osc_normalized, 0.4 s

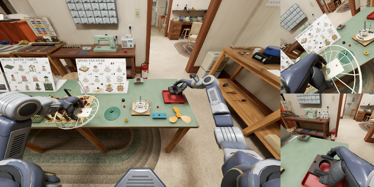R 660 -290 103, 0 58 -82, 100 0 0, 63, tips 15 6 125, 23 85 125, 5 85 125, -10 43 56, -22 41 52. L 383 309 194, 0 -6 -100, -100 0 0, 33, tips 15 -14 124, 16 -79 125, 6 -45 63, -10 -42 56, -22 -42 51. Base. Head 0 45. Camera 108 -9 608, 71 1 -71, 0 -100 -1

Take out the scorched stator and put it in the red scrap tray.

[0.000, 0.000, -0.343, 0.000, 0.000, 0.000, -0.01, 0.000, 0.000, 0.000, 0.000, 0.000, 0.000, 0.000, 0.000, 0.000, 0.000, 0.000, 0.000, -0.005, 0.011, -0.010, 0.000, 0.000, 0.000, 0.000, 0.000, 0.000, 0.63, 0.000, 0.000, 0.000, 0.000, 0.000, 0.000, 0.000, 0.000, 0.000, 0.000, 0.000, 0.000, 0.000, 0.000, 0.000, 0.000, 0.000, 0.000, 0.000, 0.000]
